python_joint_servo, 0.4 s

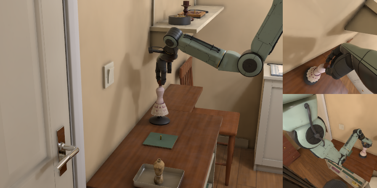R joints 4 15 95 -32 -90 56, 626 -137 216, 1 0 -100, 41 -91 0, 11, tips 19 41 147, 32 77 150, 7 65 146, -14 52 67. Torso joints 830. Camera 219 1504 713, 28 -90 -32, -95 -30 1
arm.servo_j([0.072, 0.268, 1.654, -0.555, -1.570, 0.974])
arm.gripper.move(0.011)
arm.move_thumb(0.019, 0.041, 0.147)
arm.move_index(0.032, 0.077, 0.150)
arm.move_middle(0.007, 0.065, 0.146)
arm.move_ring(-0.014, 0.052, 0.067)
torso.move(0.830)

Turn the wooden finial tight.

arm.servo_j([0.056, 0.304, 1.596, -0.599, -1.634, 1.094])
arm.gripper.move(0.000)
arm.move_thumb(0.027, 0.061, 0.140)
arm.move_index(0.029, 0.061, 0.146)
arm.move_middle(0.007, 0.066, 0.147)
arm.move_ring(-0.013, 0.052, 0.067)
